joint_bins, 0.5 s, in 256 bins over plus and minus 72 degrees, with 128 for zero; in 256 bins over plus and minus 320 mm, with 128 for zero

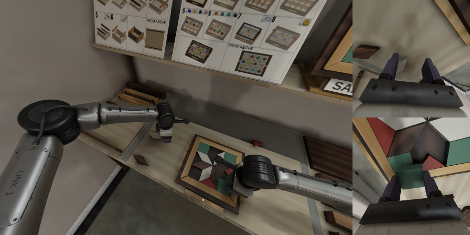R joints 68 57 -81 137 75 -92 11, 348 -219 84, 0 0 -100, 92 -39 0, 53. L joints 96 23 -111 92 95 -71 -15, 544 80 81, 0 0 -100, -99 -14 0, 56. Torso joints 353. Base. Head 5 51. Camera 236 6 617, 63 5 -78, 9 -100 0

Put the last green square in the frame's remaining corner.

133 92 124 111 129 121 144 120 127 138 128 127 128 127 111 152 128 128 128 128 128 128
